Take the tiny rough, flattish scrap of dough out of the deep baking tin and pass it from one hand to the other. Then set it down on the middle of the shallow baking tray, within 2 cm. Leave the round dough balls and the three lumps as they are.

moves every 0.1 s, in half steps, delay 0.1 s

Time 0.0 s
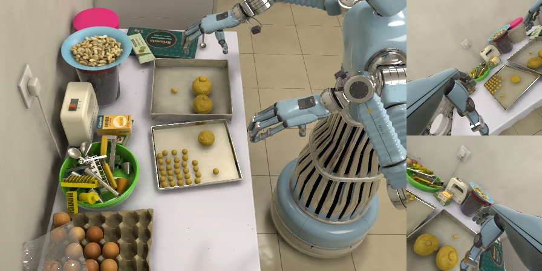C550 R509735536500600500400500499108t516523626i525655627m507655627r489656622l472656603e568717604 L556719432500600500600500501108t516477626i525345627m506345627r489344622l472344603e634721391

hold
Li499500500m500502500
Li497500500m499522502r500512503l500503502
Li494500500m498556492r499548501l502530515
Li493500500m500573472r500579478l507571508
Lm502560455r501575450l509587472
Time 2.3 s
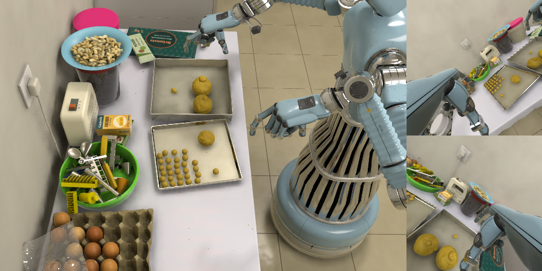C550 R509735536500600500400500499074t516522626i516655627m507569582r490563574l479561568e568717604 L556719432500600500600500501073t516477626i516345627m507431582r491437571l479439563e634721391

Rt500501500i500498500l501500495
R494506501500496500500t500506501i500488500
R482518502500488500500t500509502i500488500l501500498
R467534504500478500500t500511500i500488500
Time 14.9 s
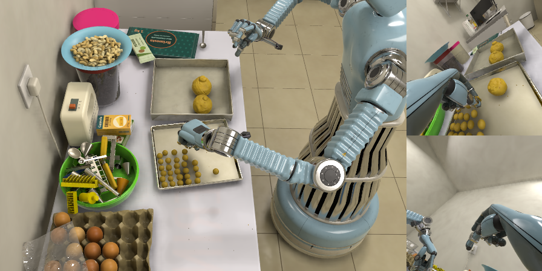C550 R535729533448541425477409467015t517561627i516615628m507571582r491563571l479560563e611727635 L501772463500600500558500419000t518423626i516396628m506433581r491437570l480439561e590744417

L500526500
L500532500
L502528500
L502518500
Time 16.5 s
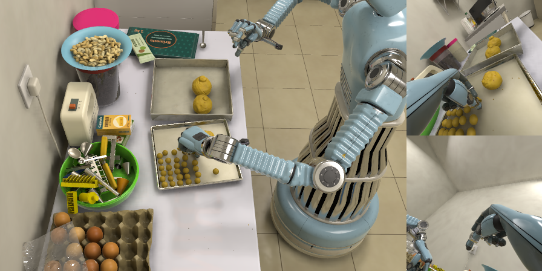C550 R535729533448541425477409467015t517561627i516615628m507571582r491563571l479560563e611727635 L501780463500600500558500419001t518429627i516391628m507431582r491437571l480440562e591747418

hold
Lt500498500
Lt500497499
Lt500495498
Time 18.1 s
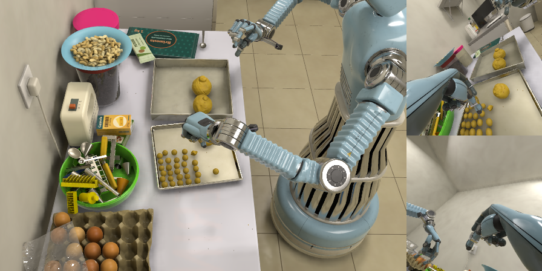C550 R535729533448541425477409467015t517561627i516615628m507571582r491563571l479560563e611727635 L504757458499600500559500419013t517437627i516385628m507430582r491437571l479440563e591738411

L510480487
hold
L500500500
hold
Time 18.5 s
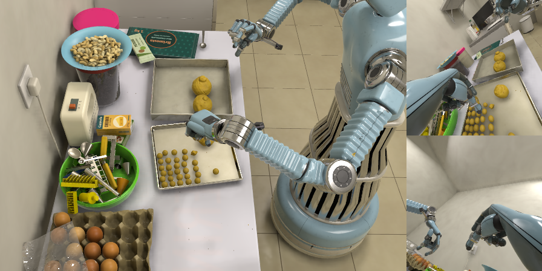C550 R535729533448541425477409467015t517561627i516615628m507571582r491563571l479560563e611727635 L507752455500600500559500419013t517437627i516385628m507430582r491437571l479440563e593735409

hold
hold
hold
hold
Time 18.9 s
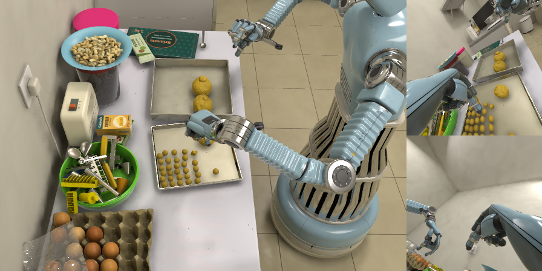C550 R535729533448541425477409467015t517561627i516615628m507571582r491563571l479560563e611727635 L507752455500600500558500419013t517437627i516385628m507430582r491437571l479440563e592735409

hold
hold
hold
hold
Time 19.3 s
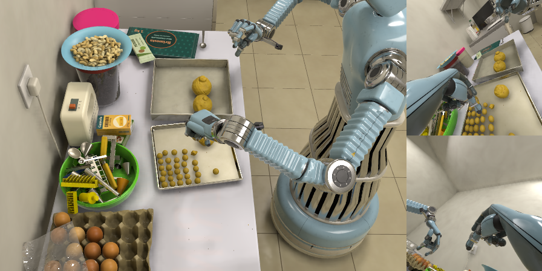C550 R535729533448541425477409467015t517561627i516615628m507571582r491563571l479560563e611727635 L507752455500600500558500419013t517437627i516385628m507430582r491437571l479440563e592735409

hold
hold
hold
hold
hold
hold
Lt500501500
hold
hold
hold
hold
Lt499500500
done
